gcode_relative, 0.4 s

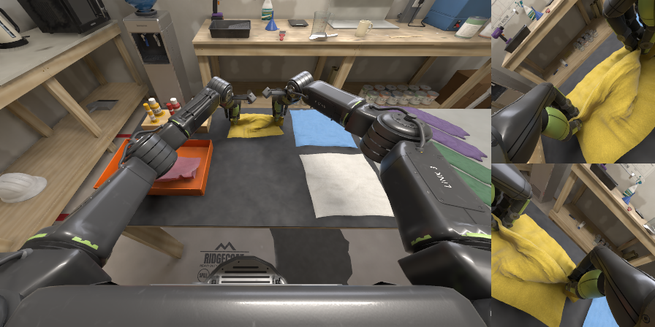R 711 -132 43, 1 3 -100, 98 19 1, 0, tips 13 37 125, 17 51 125, 3 50 126, -13 47 122, -28 49 109. L 708 43 30, 2 -1 -100, -98 22 -2, 0, tips 16 -34 123, 22 -46 124, 5 -45 124, -12 -47 122, -28 -49 109. Base. Head 0 52. Camera 100 -1 494, 61 0 -79, 0 -100 0

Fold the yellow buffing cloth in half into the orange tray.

T1 G91 G1 X-3.7 Y0.1 Z12.5 A0.0 B0.1 C0.7 S0.6
T2 G91 G1 X-1.2 Y0.4 Z13.8
